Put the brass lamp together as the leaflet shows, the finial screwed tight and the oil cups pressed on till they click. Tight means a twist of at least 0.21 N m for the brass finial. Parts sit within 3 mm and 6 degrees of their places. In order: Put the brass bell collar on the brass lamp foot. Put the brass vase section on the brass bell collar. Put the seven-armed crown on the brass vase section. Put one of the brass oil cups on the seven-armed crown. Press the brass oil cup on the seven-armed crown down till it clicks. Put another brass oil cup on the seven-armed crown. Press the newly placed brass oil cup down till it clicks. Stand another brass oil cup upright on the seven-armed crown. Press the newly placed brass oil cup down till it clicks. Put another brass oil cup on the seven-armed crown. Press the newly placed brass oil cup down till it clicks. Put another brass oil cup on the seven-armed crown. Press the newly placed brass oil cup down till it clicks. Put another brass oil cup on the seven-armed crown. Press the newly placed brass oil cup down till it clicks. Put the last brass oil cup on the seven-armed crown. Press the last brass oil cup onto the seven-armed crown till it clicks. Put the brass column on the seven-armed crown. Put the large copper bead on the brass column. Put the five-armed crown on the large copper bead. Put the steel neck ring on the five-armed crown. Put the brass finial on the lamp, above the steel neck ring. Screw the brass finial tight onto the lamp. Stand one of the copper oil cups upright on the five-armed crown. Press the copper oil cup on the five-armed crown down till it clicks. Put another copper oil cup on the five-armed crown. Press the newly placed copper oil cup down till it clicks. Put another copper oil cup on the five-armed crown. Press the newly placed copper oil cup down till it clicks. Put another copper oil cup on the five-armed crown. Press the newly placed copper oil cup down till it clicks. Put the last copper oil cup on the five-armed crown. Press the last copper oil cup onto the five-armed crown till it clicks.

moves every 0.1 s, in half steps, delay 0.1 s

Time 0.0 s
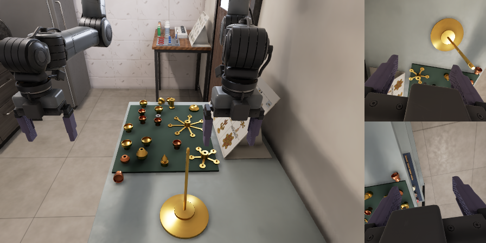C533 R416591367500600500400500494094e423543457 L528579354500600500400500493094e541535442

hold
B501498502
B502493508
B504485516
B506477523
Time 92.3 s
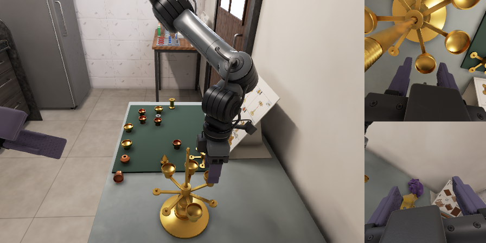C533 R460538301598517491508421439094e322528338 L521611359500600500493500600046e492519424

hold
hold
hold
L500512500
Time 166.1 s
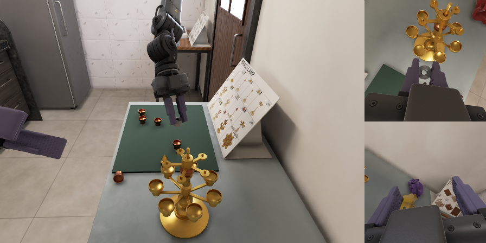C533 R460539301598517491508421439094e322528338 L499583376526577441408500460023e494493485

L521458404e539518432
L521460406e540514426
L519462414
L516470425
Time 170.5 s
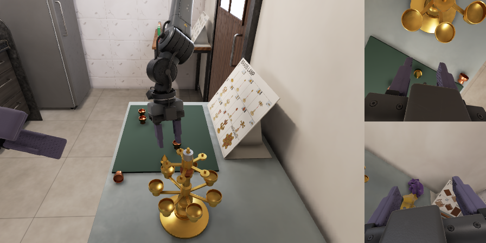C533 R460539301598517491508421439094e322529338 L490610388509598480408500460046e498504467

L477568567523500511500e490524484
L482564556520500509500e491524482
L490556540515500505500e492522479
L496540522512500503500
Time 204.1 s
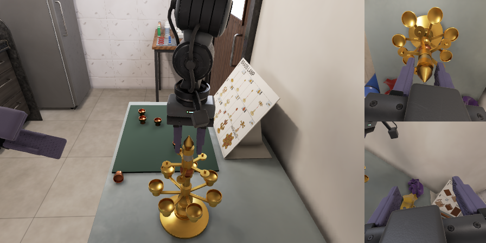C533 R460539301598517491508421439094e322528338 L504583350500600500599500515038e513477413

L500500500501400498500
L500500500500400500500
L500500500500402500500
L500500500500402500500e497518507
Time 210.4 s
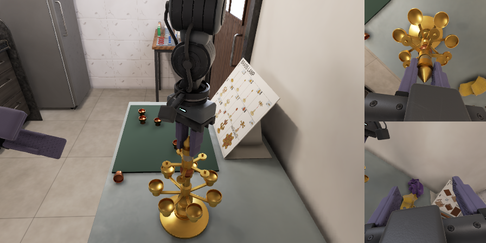C533 R460538301598517491508421439094e322528338 L504583350500600500570500429028e513467407

hold
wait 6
L502498496
hold
hold
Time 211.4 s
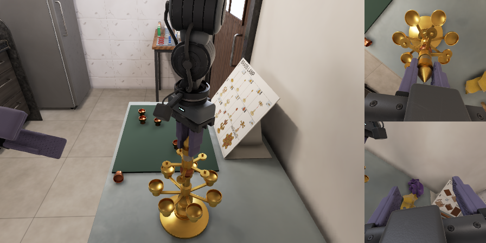C533 R460539301598517491508421439094e322528338 L504583350500600501568500427027e512466407

L502498496500526500500e500504500
L502498496500550500500e501506507
L503498499500536500504
hold
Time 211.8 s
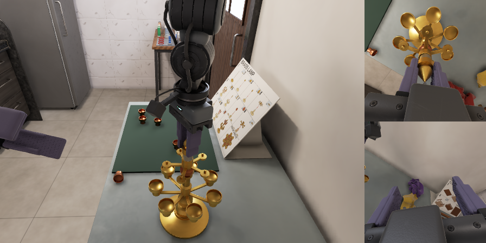C533 R460539301598517491508421439094e322528338 L504583350500600501550501413027e513467407

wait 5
L504498497498502499515
hold
hold
hold
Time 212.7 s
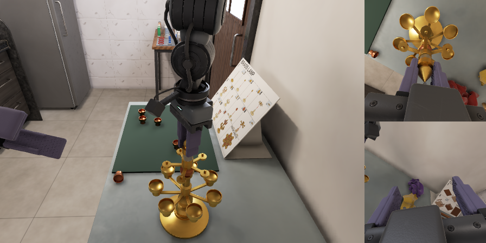C533 R460539301598517491508421439094e322528338 L504583350500600500549500413035e513467407

hold
L498502504
hold
hold
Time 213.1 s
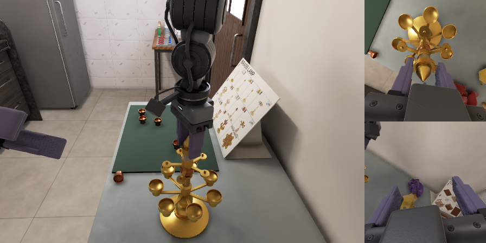C533 R460539301598517491508421439094e322528338 L504583350500600500549500413041e513467407

hold
hold
hold
L499502502
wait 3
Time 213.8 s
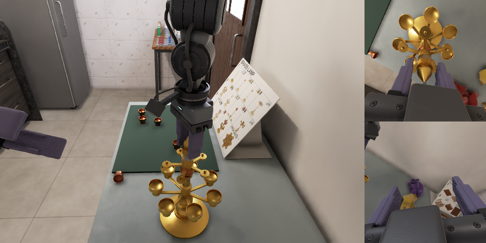C533 R460539301598517491508421439094e322528338 L504583350500600500549500413041e513467408

L500474500
L500450500
L503450499502498501500
L496464498504494502511
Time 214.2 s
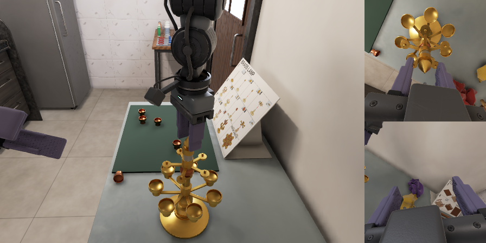C533 R460538301598517491508421439094e322528338 L504575350500600500549500413041e514462409

L483478494504484500500
L470488492507474499500
L460496490509470500500
L455506492509470500500
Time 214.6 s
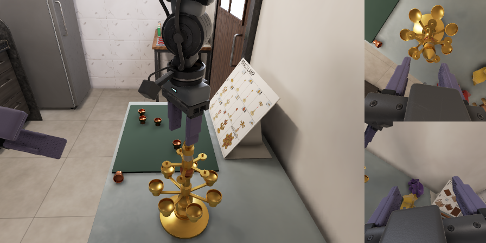C533 R460539301598517491508421439094e322528338 L499572349500600505564504423052e512462405

L448524502509468500500
L444542515509466500500
L442554523509464500500
L445558527509464500500
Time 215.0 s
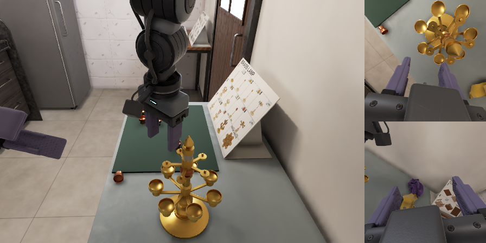C533 R460539301598517491508421439094e322528338 L486580351497599512581509443052e509471401

L446564530509466500500
L444568533509464500500
L443572535509464500500
L444574538509464500500
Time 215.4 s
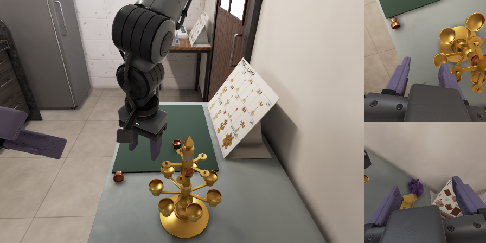C533 R460538301598517491508421439094e322528338 L474595359493598518594512468052e505484400

L441578540509464500500
L441580540509466500500
L441580540509466500500
L443580540509466500500
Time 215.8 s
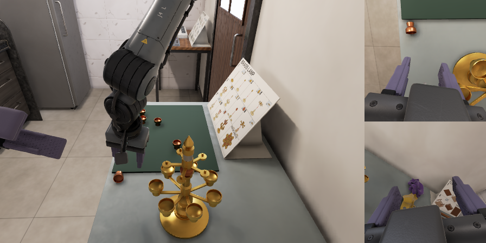C533 R460538301598517491508421439094e322528338 L461613368488597523599513496052e499500401

L451572537507470499500
L460562532504476500500
L474544521504484500500
L488526512503492499500
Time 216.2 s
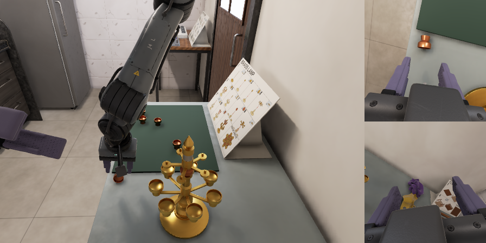C533 R460539301598517491508421439094e322528338 L452627375484595525598513515052e492511404

L496510505500496500500
hold
L502500501
hold
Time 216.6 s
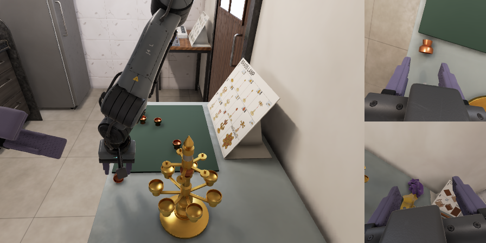C533 R460539301598517491508421439094e322528338 L452628376483595525598513517052e491512404

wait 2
L495520511
L491542523503502499500
L487552527504502500500
L487550523
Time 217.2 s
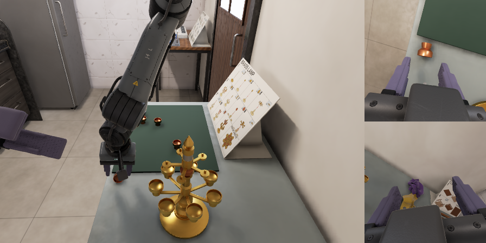C533 R460539301598517491508421439094e322528338 L450634379484595526598512516052e487516404

L492538516
L497524510
L499512502
hold
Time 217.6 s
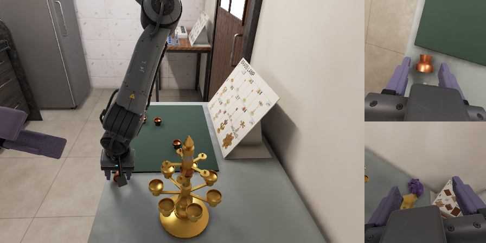C533 R460538301598517491508421439094e322528338 L449642382484595527598512516052e484519405

hold
L500500500500500500460
L500500500500500500460
L500500500500500500460
L500500500500500500460
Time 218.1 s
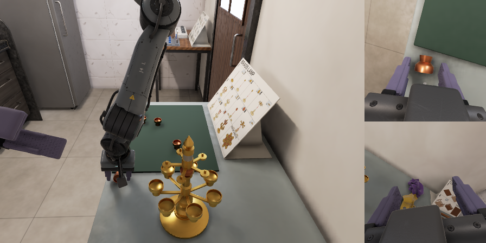C533 R460538301598517491508421439094e322528338 L449642382484595527598512516038e484519405

L500500500500500500467
hold
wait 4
L502484501497502501500
L505468498495504502500
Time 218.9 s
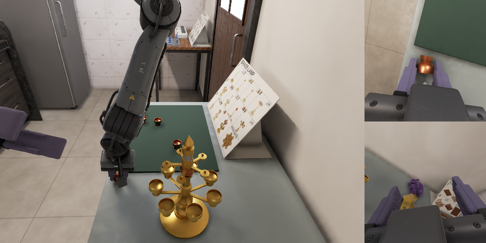C533 R460539301598517491508421439094e322528338 L449642382483595526598513516031e485518406

L526450492487508505500
L541438489479514508500
L555430486473518509500e576434550
L561428485472518511500
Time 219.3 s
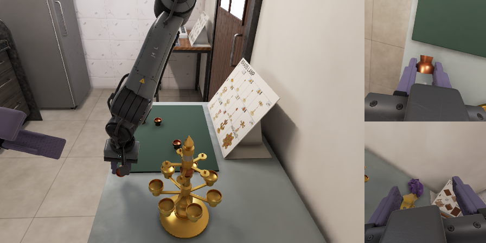C533 R460538301598517491508421439094e322529338 L455630380482597516598518506031e499507414

L561430483472518511500
L561432483471518510500
L561434485471518510500
L561436485471520510500
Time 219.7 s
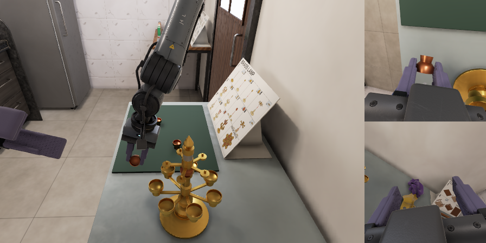C533 R460538301598517491508421439094e322529338 L469614376475597497596525487031e511493428

L557438483470520512500
L554440484471518510500
L553442486471518510500
L553444486471518510500
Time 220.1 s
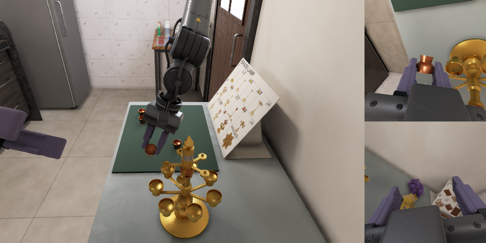C533 R460538301598517491508421439094e322529338 L482600373465592480590527467031e515482441

L552446483471518510500
L551450482471518510500
L550454484471518510500
L551456482471518510500
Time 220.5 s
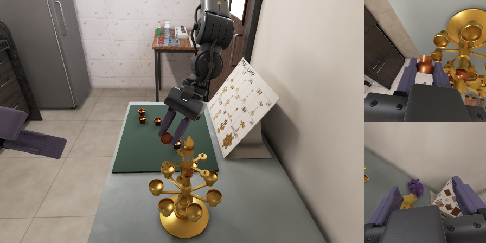C533 R460539301598517491508421439094e322529338 L495587368453581464581524447031e515477447

L549460481471518510500
L548466479471518510500
L544476477471520510500
L541486475472520509500
